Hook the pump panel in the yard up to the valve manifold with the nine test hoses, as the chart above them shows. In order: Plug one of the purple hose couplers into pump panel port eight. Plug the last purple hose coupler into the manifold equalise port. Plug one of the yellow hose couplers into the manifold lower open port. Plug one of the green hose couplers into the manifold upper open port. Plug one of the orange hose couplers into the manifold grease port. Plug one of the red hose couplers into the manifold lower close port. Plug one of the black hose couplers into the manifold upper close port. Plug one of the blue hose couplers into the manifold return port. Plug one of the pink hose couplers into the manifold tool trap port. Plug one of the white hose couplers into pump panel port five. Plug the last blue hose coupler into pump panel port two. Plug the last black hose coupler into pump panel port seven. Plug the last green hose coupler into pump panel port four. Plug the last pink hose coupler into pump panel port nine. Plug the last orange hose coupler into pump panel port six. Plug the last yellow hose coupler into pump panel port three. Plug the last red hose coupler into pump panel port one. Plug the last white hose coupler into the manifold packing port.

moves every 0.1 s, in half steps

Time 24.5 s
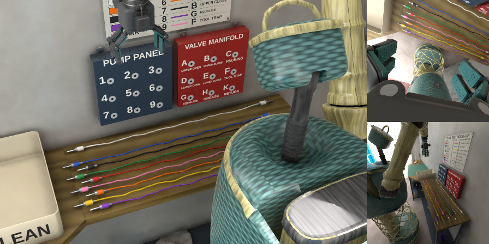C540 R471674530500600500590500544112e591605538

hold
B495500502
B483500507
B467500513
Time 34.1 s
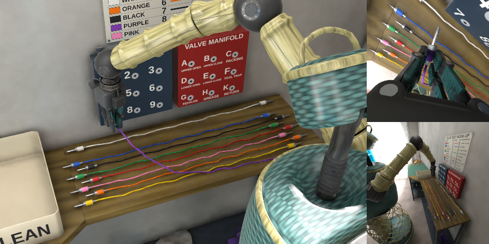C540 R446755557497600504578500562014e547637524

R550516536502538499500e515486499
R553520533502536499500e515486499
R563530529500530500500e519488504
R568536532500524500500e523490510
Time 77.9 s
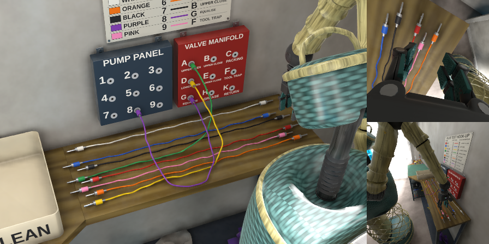C540 R599767588505600503547500412056e610609522

R526584496500520500500e490544562
R518576497500512500500e489544556
R507562497e489538545
R503540497
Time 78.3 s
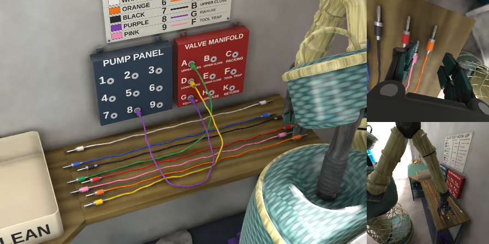C540 R603784587505600501538500407056e608618534

R499516498
hold
R500498500
hold
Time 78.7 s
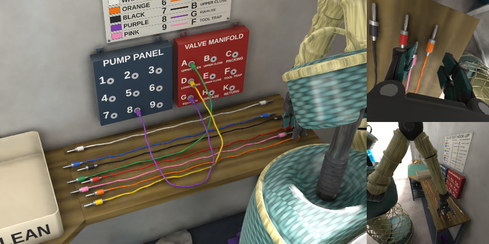C540 R603786587505600502538500407056e608619536

R500506500500500500467
R500518500
R500528500
R500532500
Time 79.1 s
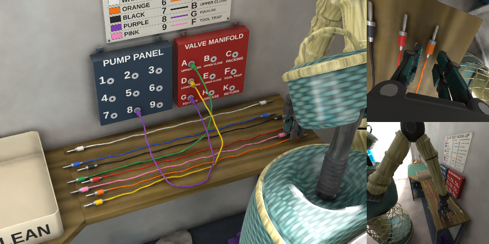C540 R603790587505600502538500407022e607622539

R502528499
R502524499
R500520500
R500514500
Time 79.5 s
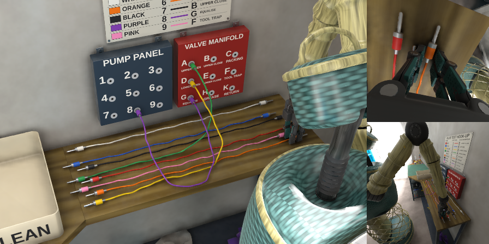C540 R603796587505600502538500407023e606626543

R500508500
hold
hold
R499502498500500500477
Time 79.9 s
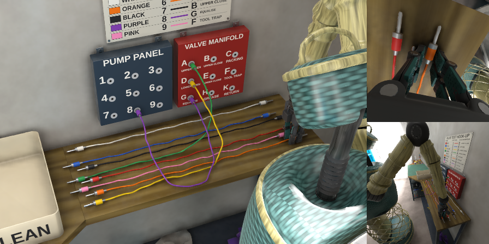C540 R603796587504600502538500407023e606626543

hold
hold
hold
R500502500
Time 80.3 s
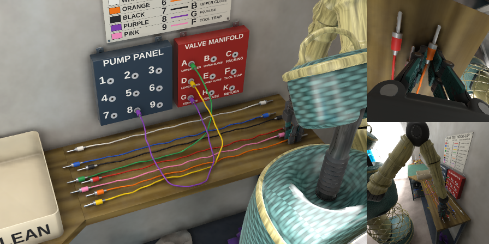C540 R603796587504600502538500408014e606626543

hold
hold
hold
R497480503
R494456507500498500500
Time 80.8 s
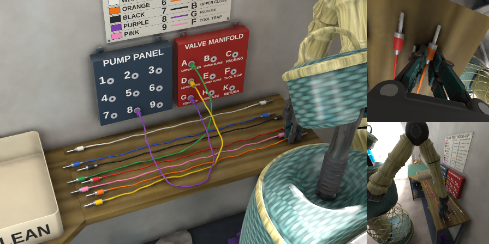C540 R603794588504600502538500408014e606625542

R490436512500488500500
R488426520499478498500e525460458
R487430527499470498500
R485440527500466500500
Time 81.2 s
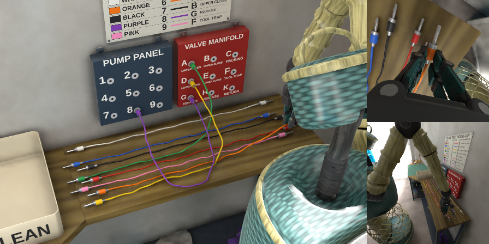C540 R601779592505600503554500416014e611617534

R481446529500464500500
R480446531500464500500
R476448533500464500500
R474450532500464500500
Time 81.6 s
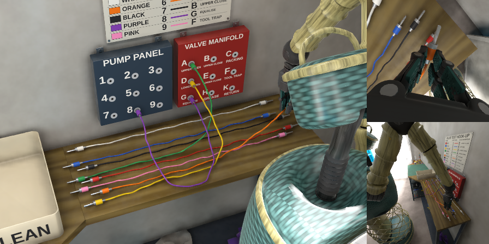C540 R596768599504600504575500433014e618614530

R469454531500462500500
R465456531500464500500e537500501
R460458530500464500500e532504505
R454464526499464503500e522506507
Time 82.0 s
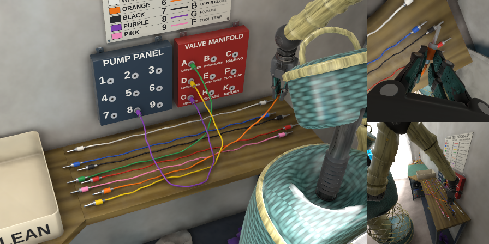C540 R588758606503600504590499457014e624613529

R448470520501464502500e510508509
R442476516500464500500
R437486509500462500500
R436496501500464500500
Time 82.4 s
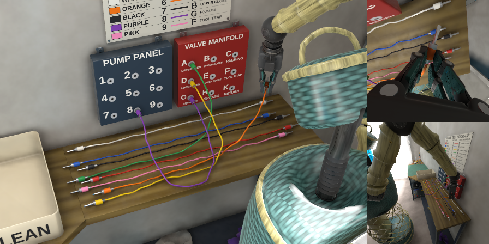C540 R575754609501600505599499483014e625615532

R436504495501464502500
R436506490501464502500
R439510487500464500500
R440516482500464500500e492520523
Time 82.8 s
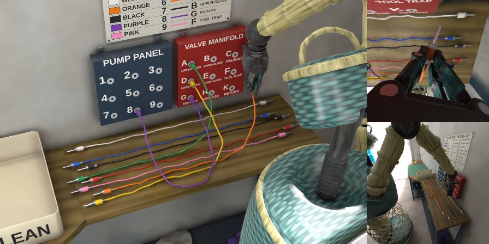C540 R562756607500600505599499510014e621618535

R439518481499464503500e494522524
R441522480499464503500e485520523
R433526476500470500500e467520521
R425532473500476500500
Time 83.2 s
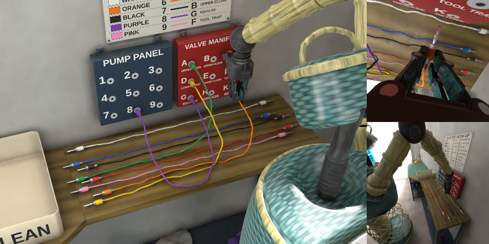C540 R548762602499600504594500534014e617622540

R429532476
R440528484501496502500
R456518498
R471510509
